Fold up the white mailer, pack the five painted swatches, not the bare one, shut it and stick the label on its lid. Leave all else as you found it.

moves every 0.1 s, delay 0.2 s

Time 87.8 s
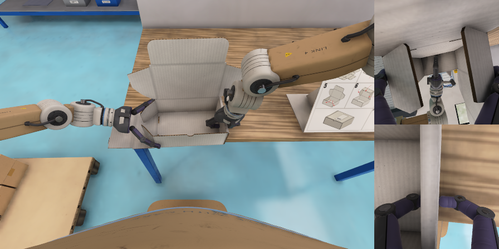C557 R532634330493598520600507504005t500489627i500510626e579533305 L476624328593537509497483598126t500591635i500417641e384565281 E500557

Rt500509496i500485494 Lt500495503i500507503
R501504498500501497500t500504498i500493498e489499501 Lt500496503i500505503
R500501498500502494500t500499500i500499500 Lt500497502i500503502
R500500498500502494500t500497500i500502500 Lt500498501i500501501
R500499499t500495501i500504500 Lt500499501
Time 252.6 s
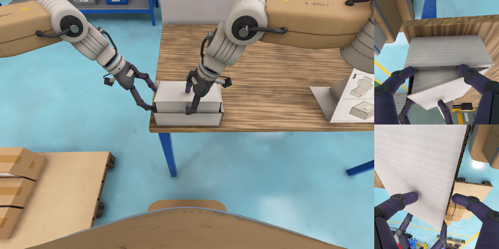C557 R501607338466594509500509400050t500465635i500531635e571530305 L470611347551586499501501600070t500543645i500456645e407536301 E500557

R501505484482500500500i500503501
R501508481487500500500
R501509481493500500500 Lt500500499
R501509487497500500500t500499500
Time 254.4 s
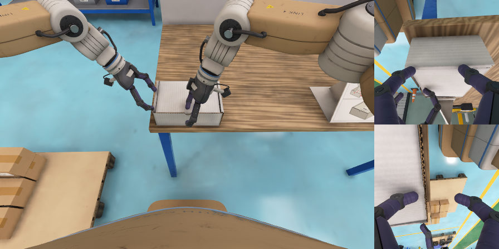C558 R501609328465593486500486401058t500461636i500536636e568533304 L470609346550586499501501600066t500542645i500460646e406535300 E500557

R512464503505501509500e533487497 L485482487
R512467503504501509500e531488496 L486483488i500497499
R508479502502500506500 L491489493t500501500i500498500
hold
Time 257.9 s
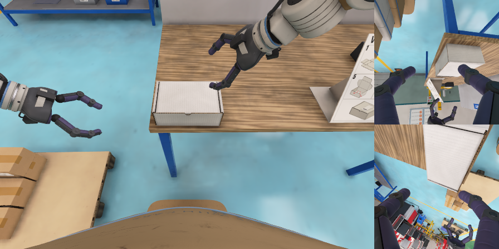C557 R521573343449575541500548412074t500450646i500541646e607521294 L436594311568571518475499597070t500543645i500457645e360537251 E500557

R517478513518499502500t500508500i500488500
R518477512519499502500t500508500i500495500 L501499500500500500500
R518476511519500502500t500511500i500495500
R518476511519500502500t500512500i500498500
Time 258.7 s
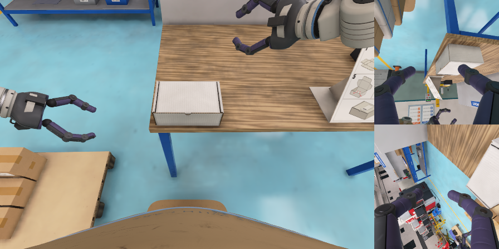C557 R536551356446537575497589454032t500471645i500520645e624528281 L435594310568571518474500597070t500543645i500457645e360537249 E500557

R518477512519499502500t500501501i500507502
R514482509515500502500i500508502
R507491504508500501500
hold
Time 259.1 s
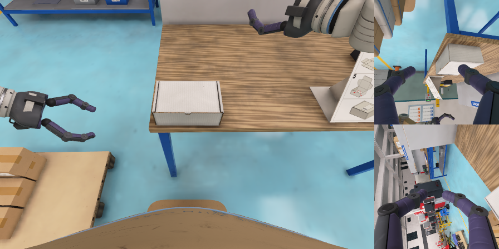C557 R542543361445519581496597475032t500475646i500523646e630533275 L435594310568571518474500597070t500543645i500457645e359537249 E500557

Rt500499500
R499499498500500501500
hold
hold
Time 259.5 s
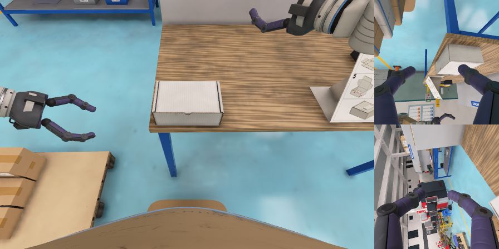C557 R542543361445517581496597476036t500474646i500526646e630534274 L435594310568571518474500597070t500543645i500457645e360537249 E500557

L500499500
hold
L500499499
hold
hold
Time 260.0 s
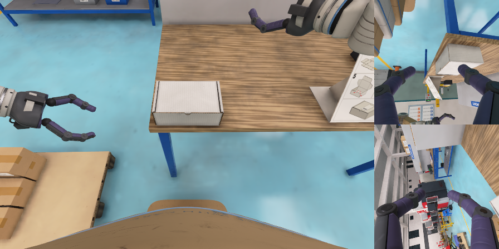C557 R542543361445517581495597476036t500473646i500526646e630534275 L435594310568571518474500597070t500543645i500457645e360537249 E500557

B500499500
B500495500
B501490501
B502484502
B502479503
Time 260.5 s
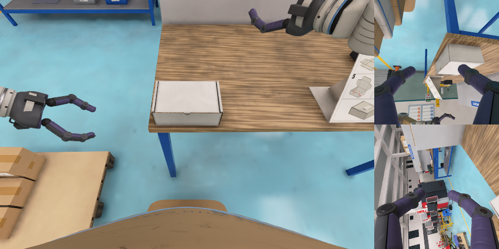C557 R542543361445517581496597476036t500473646i500526646e630534274 L435594311568571518474500597070t500543645i500457645e359537250 E500557

B503473503
B504468503
B504463504
B504459505
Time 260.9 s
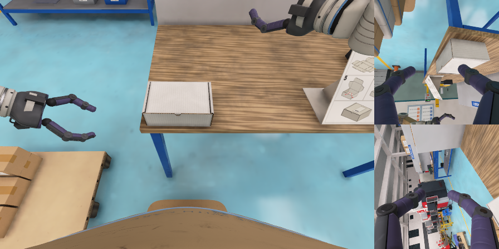C557 R542543361445517581495597476036t500473646i500526646e629534274 L435594311568571518474500597070t500543645i500457645e358537250 E500557

B505454505
B506449505
B506445506
B507442507
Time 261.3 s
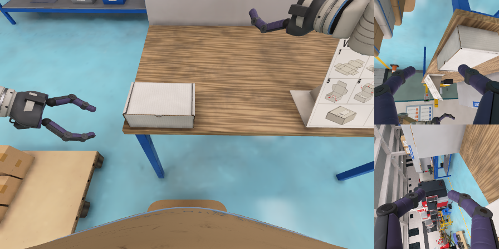C557 R542543361445517581495597476036t500473646i500526646e628534274 L435594311568571518474500597070t500543645i500457645e357537250 E500557

B507439507
B507437507
B508433507
B508431507
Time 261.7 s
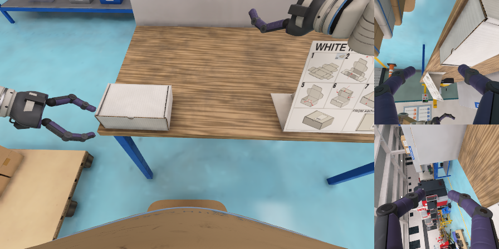C557 R542543361445517581496597476036t500473646i500526646e630534275 L435594311568571518474500597070t500543645i500457645e360537249 E500557

B508429508
B509427508
B509428508
B508427508
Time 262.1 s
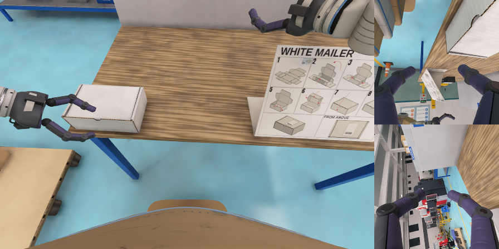C557 R542543361445517581495597476036t500473646i500526646e626534274 L435594311568571518474500597070t500543645i500457645e356537250 E500557

B508426508
B509425508
B508428508
B508429508
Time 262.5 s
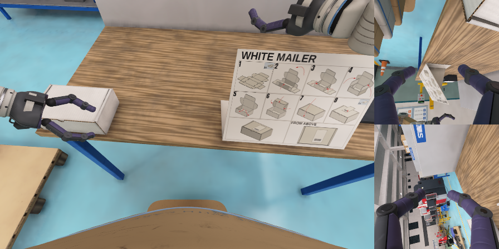C557 R542543361445517581495597476036t500473646i500526646e626534274 L435594311568571518474500597070t500543645i500457645e355537249 E500557

B508430508
B508431508
B508433507
B507437506
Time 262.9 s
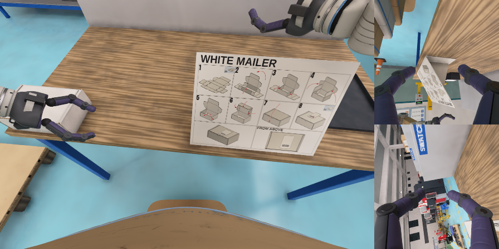C557 R542543361445517581495597476036t500473646i500526646e626534274 L435594311568571518474500597070t500543645i500457645e356537249 E500557

R499498499 B507439507
B507442507
B506446506
B505450505
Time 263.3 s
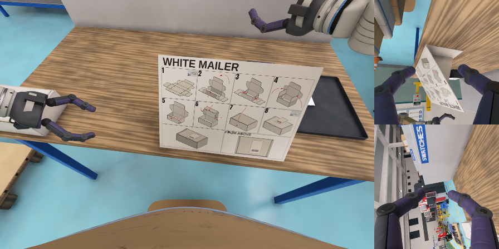C557 R542543361445517581495597476036t500473646i500526646e630534275 L435594311568571518474500597070t500543645i500457645e359537249 E500557

B505455505
B505459505
B504464504
B503469503
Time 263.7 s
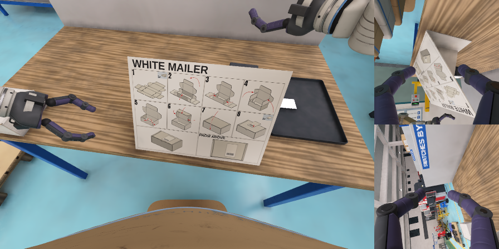C557 R542543361445517581495597476036t500473646i500526646e630534275 L435594310568571518474500597070t500543645i500457645e359537249 E500557

B503475503
B503479502
B502485501
B501490501
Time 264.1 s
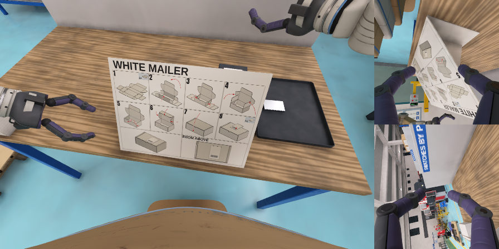C557 R542543361445517581495597476036t500473646i500526646e629534274 L435594310568571518474500597070t500543645i500457645e358537249 E500557

hold
hold
hold
hold
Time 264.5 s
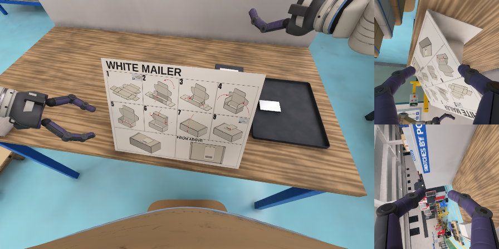C557 R542543361445517581495597476036t500473646i500526646e630534275 L435594310568571518474500597070t500543645i500457645e359537249 E500557

hold
R507521496501500500500
R513543493
R517552491502501500500
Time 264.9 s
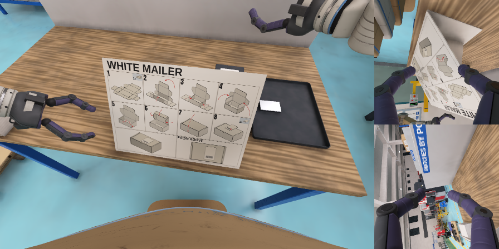C557 R543546360445517581496597477036t500473646i500526646e631536274 L435594311568571518474500597070t500543645i500457645e360537249 E500557

R516551491502501500500
R512551491502501500500
R508552492
R502553491e494525500
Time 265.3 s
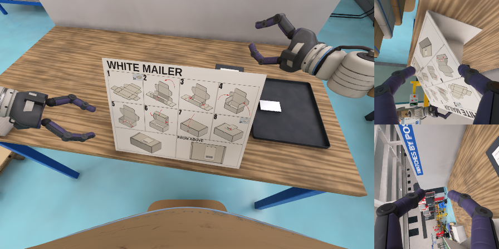C557 R549569357446516582496598479036t500473646i500526647e633548267 L435594311568571518474500597070t500543645i500457645e359537249 E500557

R498552491
R496553491
R496553491
R497554493
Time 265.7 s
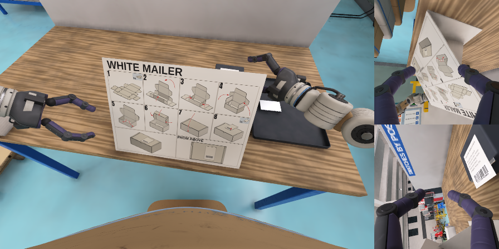C557 R549592354446515582496598479036t500473646i500526647e630560267 L435594311568571518474500597070t500543645i500457645e360537249 E500557

R499549496
R500531498
R500510499
hold
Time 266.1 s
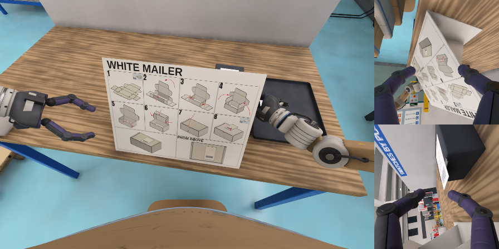C557 R548612352445515582496598479036t500473646i500526647e624571267 L435594311568571518474500597070t500543645i500457645e360537249 E500557

R500498499
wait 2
R500498500
R501498501
hold
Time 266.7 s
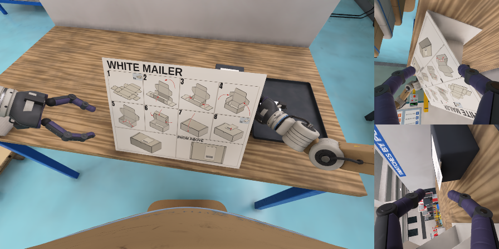C557 R548612352446515583496598479036t500473646i500526647e624571268 L435594311568571518474500597070t500543645i500457645e360537249 E500557

hold
hold
R495500506
R491502513
R490503515
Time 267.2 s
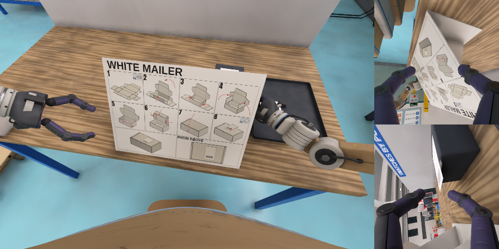C557 R547612354446515583496598479036t500473646i500526647e623571269 L435594311568571518474500597070t500543645i500457645e360537250 E500557

R489503515
R489502515e485503515
R491502514
R495501508
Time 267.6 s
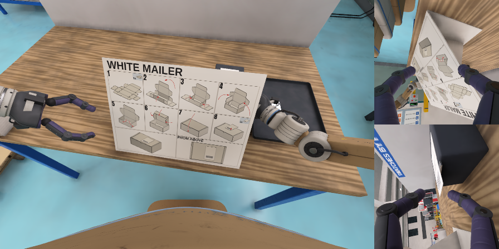C557 R543614360446515583496598479036t500473646i500526647e617574274 L435594311568571518474500597070t500543645i500457645e360537249 E500557

R499499502
hold
hold
hold
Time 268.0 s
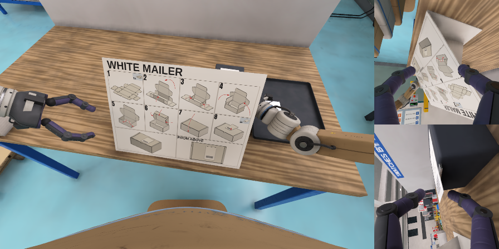C557 R541615363446515583496598479036t500473646i500526647e616574275 L435594310568571518474500597070t500543645i500457645e360537249 E500557

hold
Rt500505500i500495500
hold
Ri500495500
Rt500505500i500495500
Ri500495500
Rt500505500i500495500
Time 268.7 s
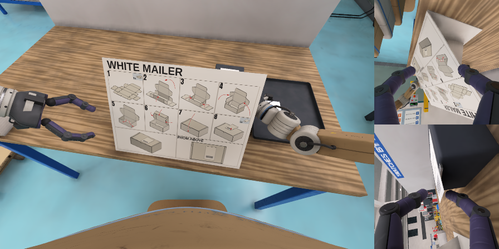C557 R541615363446515583496598479026t500478646i500521647e616574275 L435594310568571518474500597070t500543645i500457645e360537249 E500557

Rt500505500i500495500
Rt500504500i500495500
Rt500505500i500495500
Rt500505500i500495500
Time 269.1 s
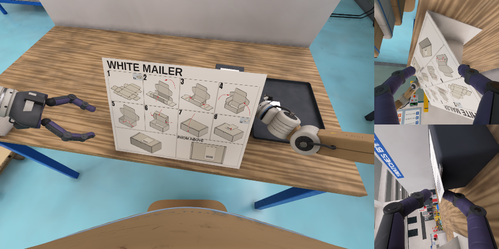C557 R541615363446515583496598479014t500485646i500516647e616574275 L435594310568571518474500597070t500543645i500457645e360537249 E500557

Rt500505500i500495500
Rt500505500i500495500
Rt500505500i500495500
Rt500504500i500495500
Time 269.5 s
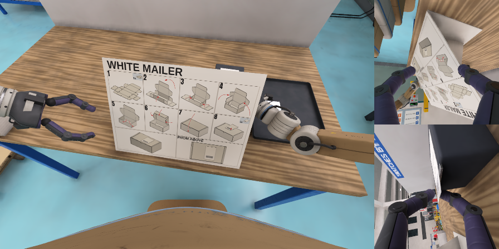C557 R541615363446515583496598479003t500491646i500510647e616574275 L435594310568571518474500597070t500543645i500457645e360537249 E500557

Rt500504498i500493497
Rt500509495i500484492
Rt500515491i500477486
Ri500478487
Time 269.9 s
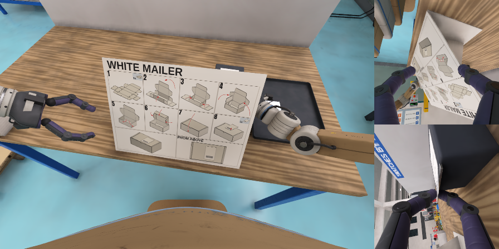C557 R541615363446515583496598479000t500493646i500507647e616574276 L435594310568571518474500597070t500543645i500457645e360537249 E500557

Rt500515492
R501496497499500500500i500478488
R500492495497500501500
R499485491496500501500
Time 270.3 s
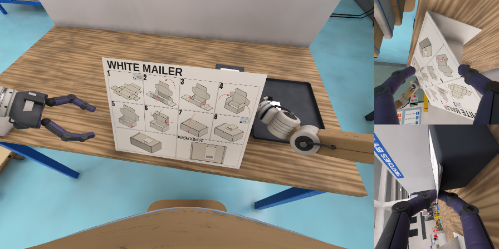C558 R541614363446516583496598479000t500495645i500506646e616573275 L435594310568571518474500597070t500543645i500457645e360537249 E500557

R500476489496500501500
R499466490497500501500
R499457492497500501500
R501451495496499500500
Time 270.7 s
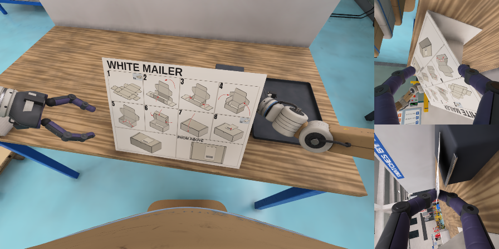C557 R540602359446520582494596473000t500495645i500506646e621568274 L435594310568571518474500597070t500543645i500457645e360537249 E500557

R506449496497499500500
R511447498498500501500
R514447499e515465494
R512447499499499500500
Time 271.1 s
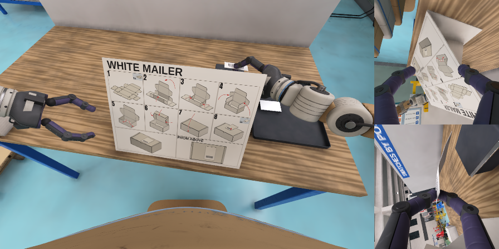C557 R543581358446523581493595469000t500495645i500506646e628555273 L435594311568571518474500597070t500543645i500457645e360537249 E500557

R508446500498499500500
R503448500
R500445500
R498445499499500500500
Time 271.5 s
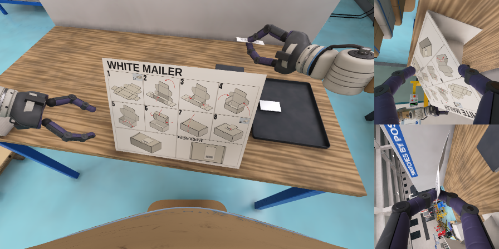C557 R546558359445524580493594468000t500495645i500506646e632542271 L435594311568571518474500597070t500543645i500457645e360537249 E500557

R498447499
R499458499
R499479498
R500494499
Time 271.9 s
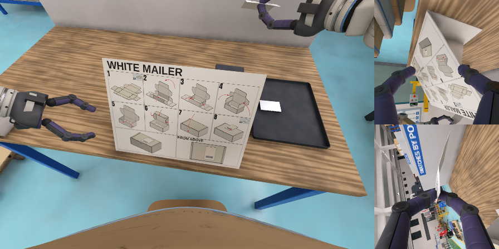C557 R545539358445524580493594467000t500495645i500506646e631531273 L435594311568571518474500597070t500543645i500457645e360537249 E500557

hold
hold
hold
hold
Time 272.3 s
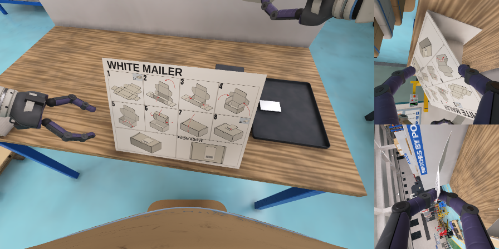C557 R545539359445524580493594467000t500495645i500506646e631530273 L435594311568571518474500597070t500543645i500457645e360537249 E500557

hold
R501500498
hold
hold
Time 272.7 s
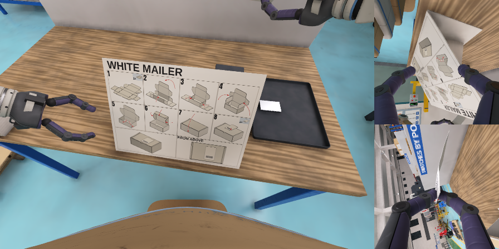C557 R545539358445524580493594467000t500495645i500506646e631530273 L435594311568571518474500597070t500543645i500457645e360537249 E500557

R500498499
Re499496501
B500502500
B499507499
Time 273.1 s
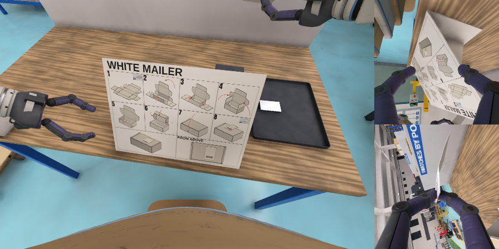C557 R545539358445524580493594467000t500495645i500506646e631530273 L435594311568571518474500597070t500543645i500457645e360537249 E500557

B498512498
B498516498
B497521498
B496527497
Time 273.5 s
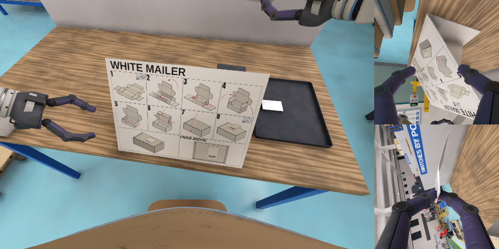C557 R545539358445524580493594467000t500495645i500506646e631529273 L435594310568571518474500597070t500543645i500457645e359537249 E500557

B496531496
B495535496
B494540495
B494543495
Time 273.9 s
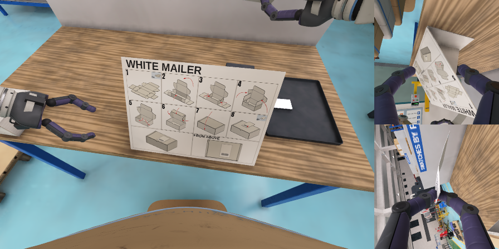C558 R545539358445524580493594467000t500495645i500506646e630529273 L435594310568571518474500597070t500543645i500457645e359537249 E500557

B494547494
B493552494
B492554494
B492558493
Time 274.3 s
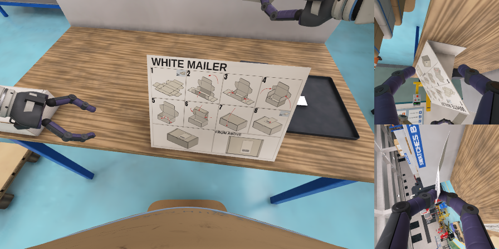C557 R545539358445524580493594467000t500495645i500506646e631529273 L435594311568571518474500597070t500543645i500457645e359537249 E500557

B492561492
B492562492
B491564492
B491568492
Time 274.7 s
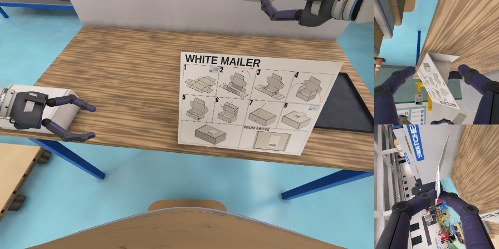C557 R545539358445524580493594467000t500495645i500506646e631529273 L435594311568571518474500597070t500543645i500457645e360537250 E500557

B491568492
B490569492
B490570492
B491570492
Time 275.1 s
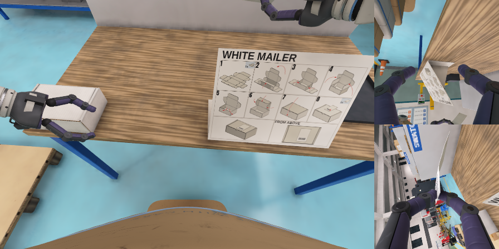C557 R545539358445524580493594467000t500495645i500506646e631529273 L435594311568571518474500597070t500543645i500457645e360537249 E500557

B491569492
B491569491
B491570491
B491568492
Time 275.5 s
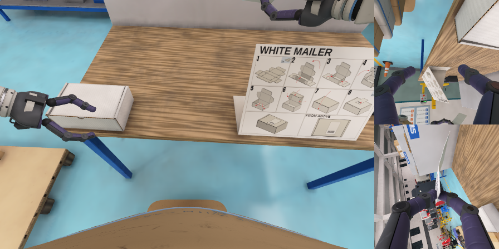C557 R545539359445524580493594467000t500495645i500506646e631529273 L435594311568571518474500597070t500543645i500457645e359537249 E500557

B490568492
B491565492
B492563493
B492560493
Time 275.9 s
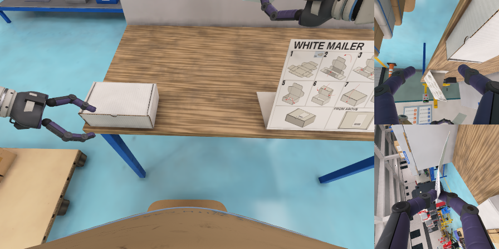C557 R545539359445524580493594467000t500495645i500506646e634529274 L435594311568571518474500597070t500543645i500457645e363537250 E500557

B492558493
B492556493
B493551494
B494547494
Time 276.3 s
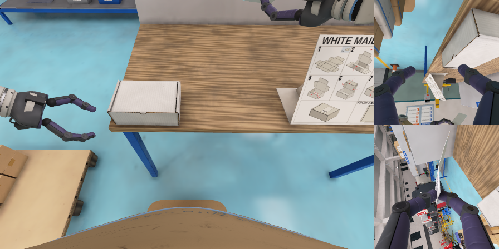C557 R545539358445524580493594467000t500495645i500506646e634529274 L435594311568571518474500597070t500543645i500457645e363537250 E500557

B494545494
B494540495
B495537496
B496531497
